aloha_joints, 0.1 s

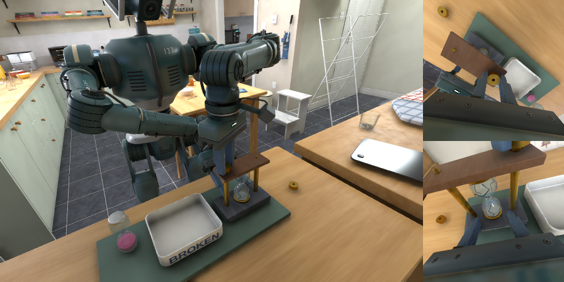R joints 84 -2 -115 95 -156 81 113, 501 91 47, 84 8 -54, 9 -100 0, 60. L joints 98 14 -94 69 -82 91 -96, 536 47 160, -1 0 -100, 48 -88 0, 26. Torso joints 426. Base. Camera 875 -125 437, -80 34 -49, 42 90 -7
[1.702, 0.239, -1.634, 1.211, -1.431, 1.591, -1.671, 0.23, 1.471, -0.040, -2.001, 1.657, -2.729, 1.418, 1.966, 0.54, 0.426, 0.000, 0.000, 0.000]

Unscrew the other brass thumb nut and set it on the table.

[1.711, 0.239, -1.647, 1.210, -1.419, 1.580, -1.151, 0.20, 1.462, -0.037, -2.003, 1.650, -2.723, 1.401, 1.967, 0.54, 0.426, 0.000, 0.000, 0.000]
